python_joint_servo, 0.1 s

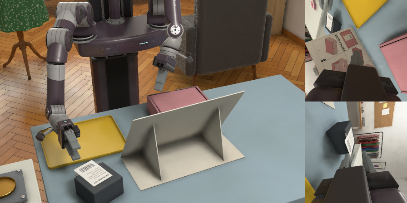R joints 26 69 24 59 -40 -59 -76, 691 -363 109, 98 13 -16, 15 8 99, 38. L joints -13 40 -4 111 -92 -20 -26, 544 -3 208, 41 -45 -79, -54 58 -61, 0. Torso joints 789. Base. Camera 1914 -504 1044, -80 28 -52, 34 94 -2
right.servo_j([0.457, 1.212, 0.425, 1.038, -0.692, -1.036, -1.333])
right.gripper.move(0.038)
left.servo_j([-0.228, 0.691, -0.069, 1.936, -1.602, -0.354, -0.458])
left.gripper.move(0.000)
torso.move(0.789)
base.move(0.000, 0.000, 0.000)

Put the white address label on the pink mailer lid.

right.servo_j([0.422, 1.332, 0.377, 0.926, -0.664, -0.995, -1.321])
left.servo_j([-0.227, 0.691, -0.069, 1.937, -1.601, -0.354, -0.460])
left.gripper.move(0.001)
